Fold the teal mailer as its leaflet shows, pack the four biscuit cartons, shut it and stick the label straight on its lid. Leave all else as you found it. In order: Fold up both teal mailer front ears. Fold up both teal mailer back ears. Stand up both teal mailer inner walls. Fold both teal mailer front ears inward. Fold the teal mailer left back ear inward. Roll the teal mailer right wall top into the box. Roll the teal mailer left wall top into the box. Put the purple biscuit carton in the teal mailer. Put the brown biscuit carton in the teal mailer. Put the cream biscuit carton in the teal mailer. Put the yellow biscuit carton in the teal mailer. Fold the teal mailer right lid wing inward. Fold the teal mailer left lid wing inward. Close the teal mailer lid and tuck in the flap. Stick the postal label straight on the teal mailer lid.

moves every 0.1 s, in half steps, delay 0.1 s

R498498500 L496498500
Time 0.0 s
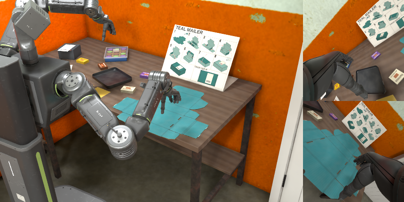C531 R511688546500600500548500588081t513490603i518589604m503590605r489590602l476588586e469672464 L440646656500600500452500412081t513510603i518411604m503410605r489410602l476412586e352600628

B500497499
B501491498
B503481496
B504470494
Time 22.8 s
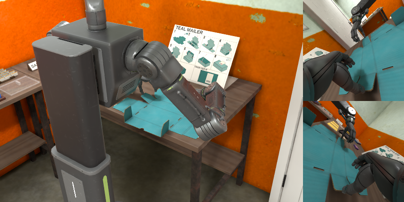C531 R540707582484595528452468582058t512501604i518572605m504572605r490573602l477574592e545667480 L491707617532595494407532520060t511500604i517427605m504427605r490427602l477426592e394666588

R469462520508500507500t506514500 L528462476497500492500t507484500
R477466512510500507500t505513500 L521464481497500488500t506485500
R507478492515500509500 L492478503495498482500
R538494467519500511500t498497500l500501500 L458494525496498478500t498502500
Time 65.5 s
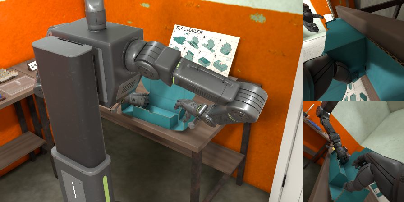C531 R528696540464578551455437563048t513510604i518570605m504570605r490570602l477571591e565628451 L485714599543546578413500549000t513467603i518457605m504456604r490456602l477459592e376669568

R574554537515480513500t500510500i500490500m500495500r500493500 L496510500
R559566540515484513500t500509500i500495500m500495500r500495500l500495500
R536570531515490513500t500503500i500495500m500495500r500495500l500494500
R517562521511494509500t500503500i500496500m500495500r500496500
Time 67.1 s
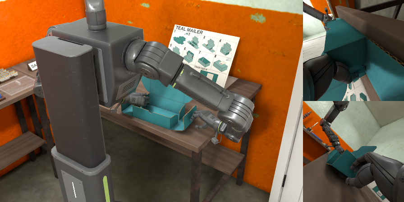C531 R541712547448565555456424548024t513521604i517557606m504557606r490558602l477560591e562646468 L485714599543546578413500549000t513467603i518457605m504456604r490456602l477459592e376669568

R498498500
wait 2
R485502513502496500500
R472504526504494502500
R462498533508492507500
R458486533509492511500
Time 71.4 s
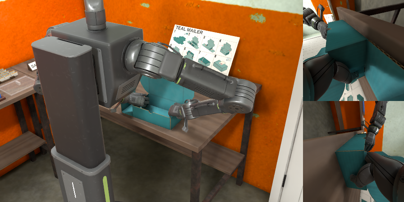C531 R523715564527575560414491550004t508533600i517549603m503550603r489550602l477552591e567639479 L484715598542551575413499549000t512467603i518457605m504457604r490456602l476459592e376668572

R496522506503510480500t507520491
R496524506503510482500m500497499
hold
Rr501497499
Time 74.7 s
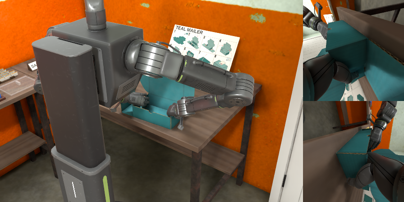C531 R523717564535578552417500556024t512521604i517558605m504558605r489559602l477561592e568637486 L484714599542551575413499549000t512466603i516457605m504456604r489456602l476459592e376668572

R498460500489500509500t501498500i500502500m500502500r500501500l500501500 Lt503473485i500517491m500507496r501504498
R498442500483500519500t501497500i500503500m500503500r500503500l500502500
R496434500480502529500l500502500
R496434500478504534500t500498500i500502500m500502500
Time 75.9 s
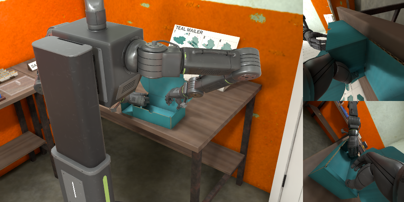C531 R518701566498594534421478557033t512517604i517562605m503562605r489563602l477564592e573618493 L484714599542551575413499549000t512466603i518457605m503456604r489456601l476459592e376668572

hold
hold
Rt502498501
hold
hold
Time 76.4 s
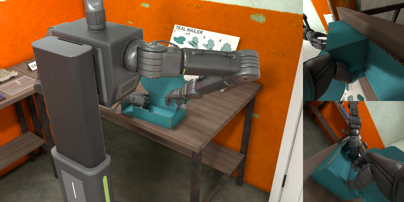C531 R518702566498594534421478557032t511518604i517562605m503562605r489563602l477564592e573619493 L484714599542551575413499549000t512466603i518457605m503456604r489456601l476459592e376668572

R500512502t503497501 L498506500
R500518502 L496508500
R502522504 L496510500500500498500
R502526504500498502500t504496501 L496512500
R502530506t504496502 L496512500
R502532506t505495502 L496512500
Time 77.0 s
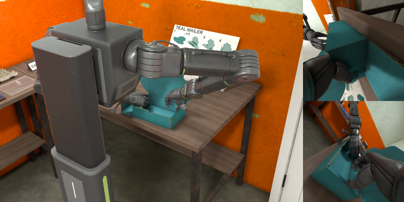C531 R518702566499594534421478557031t510518603i517562605m503562605r489563602l477564592e573619494 L484715598542550575413500549000t512466603i518457605m503456604r489456601l476459592e376668572

R501534508 L496512500
Rt507493503
Rt508492503
R502502506500500500500t510490503i500501500m500501500r500501500l500501500 L502502504500500500500
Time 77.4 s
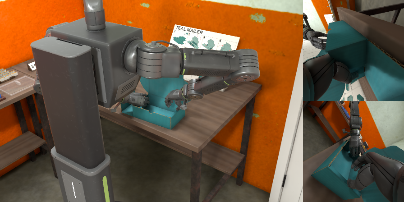C531 R518702565499594533420479557030t509520603i517562605m503562605r489563602l477564592e573619494 L484715598542551575413500549000t512466603i518457605m503456604r489456601l476459592e376668572

Rt511489503
Rt511487502
Rt509489501 L500504504
Rt508490501
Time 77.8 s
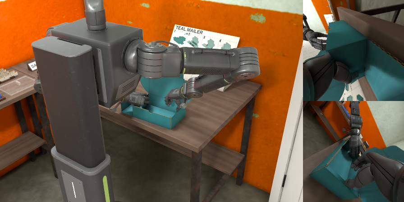C531 R518701567500594533420480557034t513517605i517563605m503563605r489564602l477565592e573617495 L484715599542551575413500549000t512466603i518457605m503456604r489456601l476459592e376668572

Rt507491501i500499500m500499500r500499500l500499500 Lt504476488i499514493m500506497r501502499
R496496502500500506500 L500500504t501489496i499506498m500502499r500501500
R489480509499502510500t504497500 L500498504t500501500i501500500m501500500r500499500
R471476520497508518500t500504499r500497500l500497500 L500496504t500501500i501499500m500499500l500499500
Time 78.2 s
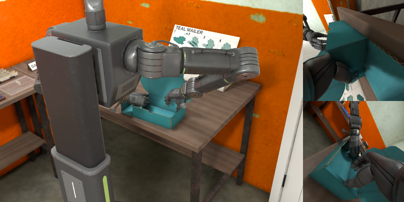C531 R518701567499594533420479557037t515513606i517562605m503563605r489563602l477564592e573617495 L484714599542551575413500549000t512467603i516456605m503455604r489455602l476459592e376668573

R450480533492516528500t497516497i500497500m500498500r500495500l500495500 Lt500501500i501499500m500498500r500498500l500497500
R431496539487520535500t498523494i500492499m500496499 Lt500501500i500498500m500497500r500497500
R427514541485522537500t498502500i500498500m500497500 Lt500504500i500495500m500496500r500495500l500495500
R440548532488518531500t498496501i500497500m500496500r500498500l500498500 Lt500511500i500488500m500490501r500490500l500486500
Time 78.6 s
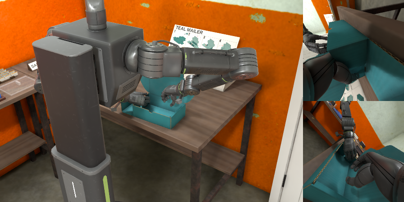C531 R510699572487595529429471564016t514530602i517557605m503560605r489558602l477560592e571622499 L484714599542551575413500549003t512469604i518454605m503453604r489453601l476456592e376667573

R458582521492512522500i500502501m500501501r500498500l500498500 Lt500503500i500496500m500498501r500498501l500491500
R477596508t500507498i500496499m500499499 L498490498494504504500t500505501i500495500m500495501r500495501l501492500
R490588501t500499500i500498500m500498500 L496478496485508507500t500501500l501496500
R496568500t501507498i500496499m500497499 L490462495475512512500t500507500i500492500m500491500r500492500l501492500
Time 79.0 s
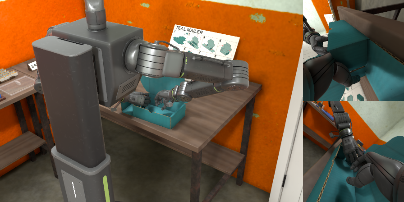C531 R503710576477594525437466570017t513527603i517556605m503558605r489556602l477558592e566636501 L484713599542552574413500550017t512476604i518446605m503447605r489446602l477445592e375665576

R500552498t500495502i500501501m500500501 L484454495465514518500t501500500i500499500m500499500r500499500l500498500
R500534498t500499500i500501500m500500501 L478450494459514519500t500505500i500495500m500495500r500495500l500495499
Rt500495502i500501501m500499501 L474452494455512519500t500501500i500499500m500499500r500499500l500498500
Rt500496501 L472454496453508519500t500506500i500494500m500493500r500493500l500493500
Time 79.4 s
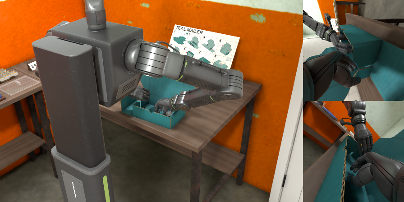C531 R503718576477594526437466570017t513527603i517556605m503557606r489556602l477558592e564641501 L482707598542568560417502556027t513480604i518441606m503441605r489441602l477439592e375651593

Rt499494501 L472456498452506521500t500501500i500499500m500499500r500499500l500499500
L472458502452506523500t500505500i500495500m500495500r500495500l500495500
Rt499492502 L472462506452504523500t500501500i500499500m500499500r500499500l500499500
Rt499491503 L469468512452502523500t500505500i500496500m500496500r500496500l500496500
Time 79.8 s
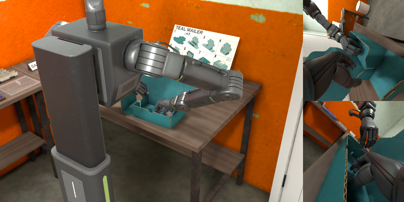C531 R503718576477594526437466570016t513527603i517556606m503556606r489556602l477558592e564641501 L478700597535586538419508558035t512484604i518437606m503436605r489436603l477434592e375637604

L467474520452500523500t500501500i500499500m500499500r500499500l500499500
Rt499490502 L464478526452500523500t500503500i500497500m500497500r500497500l500497500
Rt499489502 L466482530452498521500t500501500i500499500m500499500r500499500l500499500
Rt499488502 L470484534456498521500t500503500i500498500m500498500r500498500l500498500
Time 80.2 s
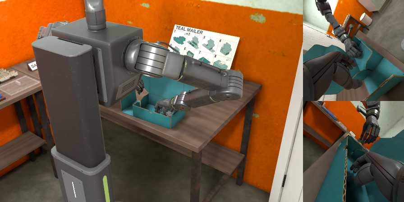C531 R503718576477594526437466570016t513527604i517556606m503556606r489556602l477558592e564641501 L472697599523596514418512556040t512487604i518434606m503434605r489434602l477432592e375627608

Rt499487502 L478486534463498519500
L495490540473498516500
Rt500486502 L513494543483498509500
L504508524492498501500
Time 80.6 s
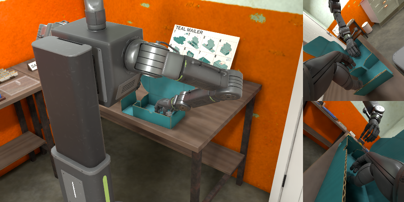C531 R502718576477594526437466570017t513526604i517556606m503556606r489556602l477558592e564641501 L468695605513599494416514552044t512489604i518433606m503432605r489432602l477430592e378627609

Rt500485502 L482524495494500494500
L460534471495500492500
Rt499484502 L455536463495500492500
Rt499483502 L466526472496500494500
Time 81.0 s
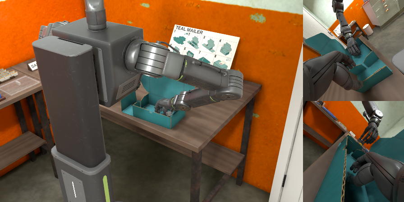C531 R502718576477594526437466570017t513526604i517556606m503556606r489556602l477558592e564641501 L466698604516598490416518551044t512489604i518433606m503432605r489432602l477430592e375629607

Rt499483501
Rt499482501
L498500496
hold
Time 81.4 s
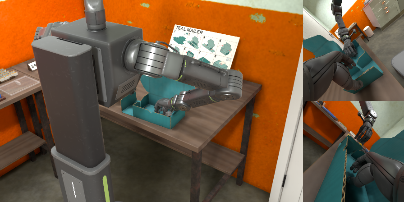C531 R502718576477594526437466570018t513525604i517556606m503556606r489556602l477558592e564641502 L462701602518598489416521551044t512489604i518433606m503432605r489432602l477430592e373629605

Rt499482502
L500502498t500498500i500501500m500501500r500503500l500503500
Rt499481502 L502510500t501489499i500506499m500503499
L504520500t500496500i500504500m500504500r500504500
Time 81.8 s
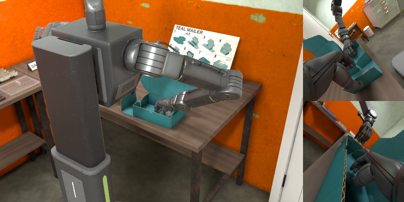C531 R502718576477594526437466570018t513525604i517556606m503556606r489556602l477558592e563641502 L462701602518598489416521551042t512488604i518433606m503433605r489434603l477432592e373629605

L504530502t500496500i500505500m500505500r500506500l500503500
Rt499480502 L504538502t500494500i500508500m500508500r500509500l500508500
L504542500t500491500i500505500m500511500r500506500l500510500
L502542500t500490500i500508500m500512500r500508500l500511500
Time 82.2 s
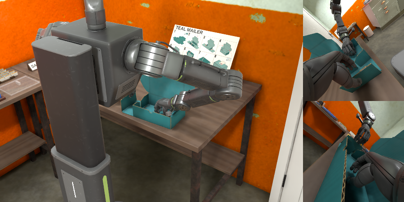C531 R502718576477594526437466570019t513524604i517556606m503556606r489556602l477558592e564641502 L462706602518598489417521551026t513480604i518442605m503441605r489442603l477438592e375633605

L502532500t500491500i500505500m500505500l500508500
L500522498t500498500i500506500m500505500r500506500l500506500
Lt500497500i500506500r500505499
Lt500496499i500503499m500502499
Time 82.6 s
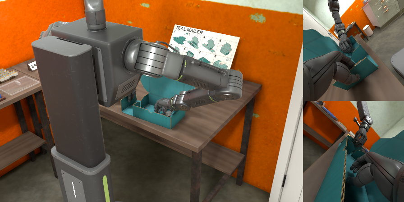C531 R502718576477594526437466570019t513524604i517556606m503556606r489556602l477558592e564641502 L463712603518598489416521551010t513472604i518449606m503450605r489449603l476448592e376635605

Rt500479501 L502500498500500500500t500501500i500502500m500501500r500502500
Lt500497500i500505500m500505500r500505500l501505500
L502500498i500504500m500504500l501506500
Li500506500m500505500r500505500l500506499
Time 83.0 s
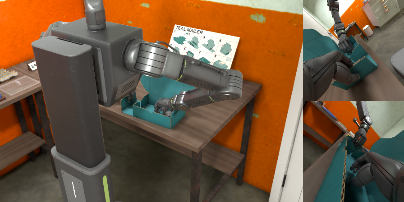C531 R502718576477594526437466570019t513524604i517556606m503556606r489556602l477558592e564641502 L463712603518598489416521551004t513470604i518453606m503454605r489454602l477452592e376635605

L500500498t501494498i500504498m500501499r500502500l500505499
Lt502482493i499509496m501504498r501503499l501502499
Lt504471485i499513492m501506496r501505498l501502499
Lt504470484i499513493
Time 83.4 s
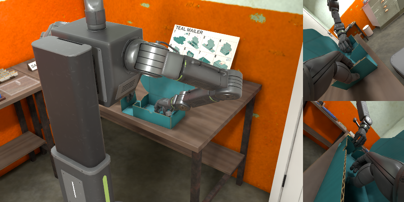C531 R502718576477594526437466570019t513524604i517556606m503556606r489556602l477558592e564641502 L463712603518598489417521551000t513469604i517458604m504457604r489456602l477455592e376635605

Li500514493m500507496r501505498
Lm500507497
hold
L504496496502500502500
L506488494505500508500e509482513
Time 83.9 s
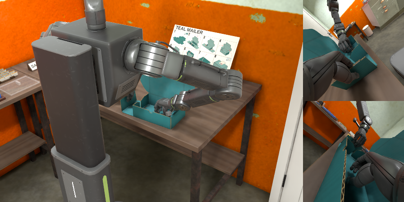C531 R502718576477594526437466570019t513524604i517556606m503556606r489556602l477558592e564641502 L462712603517598489417520552000t512468604i516458604m503457605r490456602l476455592e376635605

L513478491509498517500
L521466485514498525500
Rt500480502 L527460480518498531500
L534456476522500536500
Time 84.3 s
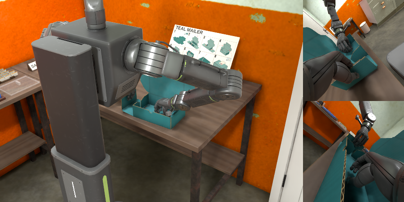C531 R502718576477594526437466570019t513524604i517556606m503556606r489556602l477558592e563641502 L465708601506600496415507553000t512468604i516458604m503457605r490456602l476455592e380630609

L536458476523498538500
L538460475524498536500
L538466477522498534500
Rt499480501 L531474480516498527500
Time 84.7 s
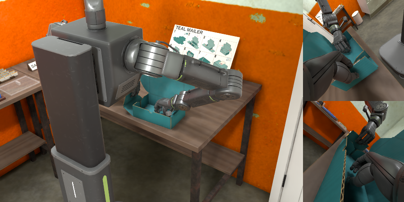C531 R502718576477594526437466570019t513524605i517556606m503556606r489556602l477558592e564641502 L469702598486599509416483552000t512468604i516458604m503457605r490456602l476454592e389627614

L521484487511498517500t502482493i500508497m500504498r500503499l500502499
L508494497504498504500t500497499i500501499m500501499r500501500l500501500
L496502504498498496500t500501500i500499500m500499500r500499500l500499500
Rt499480501 L485508509493500487500t500501500i500498500m500498500r500498500l500498500
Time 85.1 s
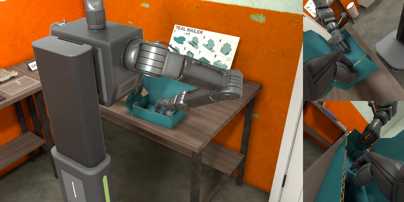C531 R502718576477594526437466570019t513524604i517556606m503556606r489556602l477558592e563641502 L471700597479597513417476551001t513470604i516457604m503456605r490456603l476454592e393627615

L481506511489500483500t500499499i500500499m500499500r500499500l500499500
L483494511489500481500t500499500i500499500r500499500l500499500
Rt499480501 L485480507487498479500t500503499i500495500m500495500r500495500l500495500
L485472507486496475500t500510500i500487501m500489500r501492499l500489500
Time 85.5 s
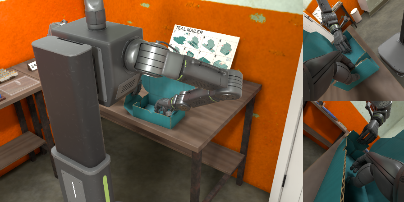C531 R502718576477594526437466570019t513524604i517556606m503556606r489556602l477558592e563641501 L469700598489599507415487552004t513471604i516455604m503454605r489453603l477452592e386627613

L483474507480494469500t500505500i501494501m500494501r500494500l500494500
L481480509479490462500t500507501i501492501m500492501r500492500l500493500
L479488511479488460500t500503500m500495500l500495500
L477494512479486458500t500508500i500491500m500490500r500490500l500491500
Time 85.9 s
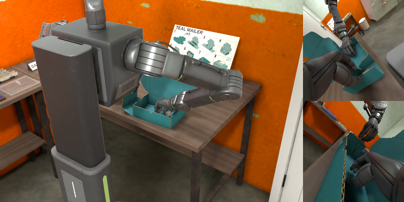C531 R502718576477594526437466570019t513524604i517556606m503556606r489556602l477558592e563641501 L466696599508600495413510548023t512479605i517444605m503444605r490444602l477442592e376625609

L477498514479488458500t500502500i500497500m500497500r500497500l500497500
L475502514479488458500t500504500i500495500m500496500r500495500l500496500
L475506514481488459500t501500500i500499500m500499500r500499500l500499500
L473510514481488457500
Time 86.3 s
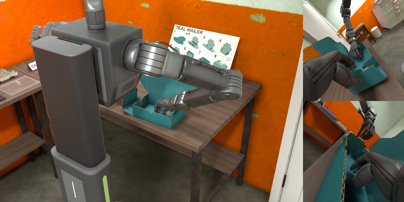C531 R502718576477594526437466570019t513524604i517556606m503556606r489556602l477558592e563641502 L463696602531594484415535539032t513483604i517438606m503438605r490438603l477436592e368628603

L473516514483490457500t500498500i500501500m500501500r500501500l500501500
L473526512483490455500e483556459
L475540510483492455500i500501500r500503500l500503500e495580452
L481556511483494455500t500491498i500505499m500503499e512600445
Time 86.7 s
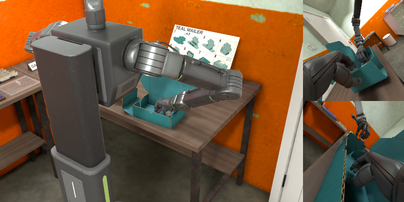C531 R502718576477594526437466570019t513524604i517556606m503556606r489556602l477558592e563641502 L459700604554581477425559530030t513482604i517439605m503439605r490439603l477438592e365636596

L485568509485496461500t500497500i500503500m500503500r500503500e528608446
L496568506488498469500t501493498i500504499m500502499l500502500e541600453
L502558500493500479500t500503501i501500500m500500501l500501500e541578465
L506536498t500502501m500501500e530548478
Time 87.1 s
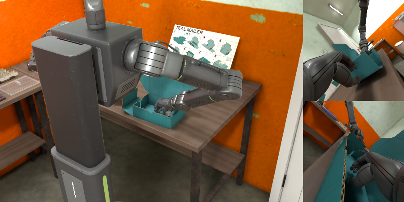C531 R502718576477594526437466570019t513524604i517556606m503556606r489556602l477558592e563641502 L458710605569567473438575524020t513476603i517444605m503442605r490442602l477440592e370652589

L504518496e515522491
L502506496500500500500i500499500
hold
hold
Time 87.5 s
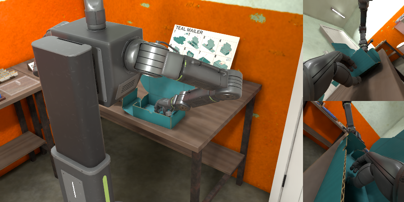C531 R502718576477594526437466570019t513524604i517556606m503556606r489556602l477558592e563641502 L458712605571565472439576524024t513479605i518442605m503443605r490442602l477440592e372655587

hold
Rt500481502
L502498498
L502496496
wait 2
L502498498
